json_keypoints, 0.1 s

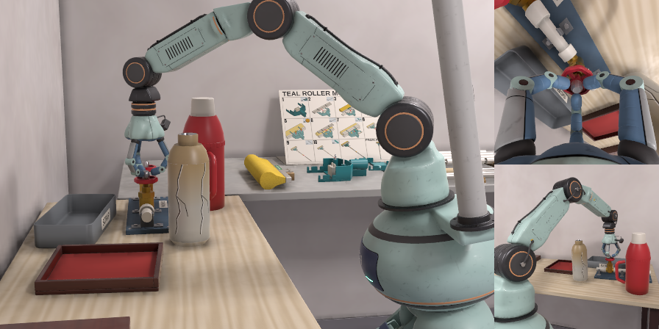R 547 -192 904, 0 0 -100, -50 87 0, 24, tips 0 -20 133, 17 9 132, -17 10 133. Base. Camera 373 1413 1227, -5 -98 -18, -100 5 0
{"arm": {"points": [547.3, -191.5, 1024.4, 558.1, -211.0, 904.4, 536.4, -173.2, 904.3], "thumb": [0.0, -19.7, 132.8], "index": [17.5, 9.4, 132.5], "middle": [-17.4, 9.5, 132.7]}, "base": [0.0, 0.0, 0.000]}

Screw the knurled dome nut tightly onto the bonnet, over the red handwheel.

{"arm": {"points": [547.2, -191.5, 1024.4, 559.8, -209.8, 904.4, 534.6, -174.3, 904.3], "thumb": [0.0, -19.6, 132.8], "index": [17.6, 9.5, 132.4], "middle": [-17.5, 9.5, 132.6]}}
